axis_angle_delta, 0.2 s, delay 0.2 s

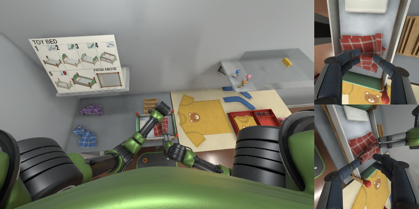R 263 -63 168, 75 15 -65, 67 -17 73, 30, tips 0 -24 146, 12 23 146, -12 23 147. L 413 -33 131, -21 9 -97, 98 3 -21, 29, tips 0 24 145, 12 -22 146, -12 -23 147. Base. Camera 96 -5 976, 47 -3 -88, -6 -100 0

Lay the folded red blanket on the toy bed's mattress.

right position: 0.0 0.0 0.0; gripper: 3.0; thumb: 0.0 -0.1 0.0; index: 0.0 0.0 0.0; middle: 0.0 0.0 0.0
left position: 0.0 -0.3 0.1; rotation: -0.09 -0.05 0.99 8.8; gripper: 2.9; index: 0.0 0.0 0.0; middle: 0.0 0.0 0.0
base: 0.0 0.0 0.0
